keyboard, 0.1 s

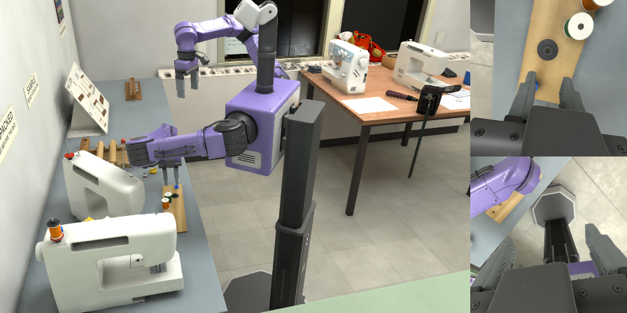R -173 528 1445, 0 100 0, 40 0 92, 94. L -254 916 1395, 5 98 -17, -97 0 -25, 34. Base. Camera 973, 1 49 87, 100 -2 0

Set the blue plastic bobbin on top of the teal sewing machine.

L> d1 r3 w3 e2
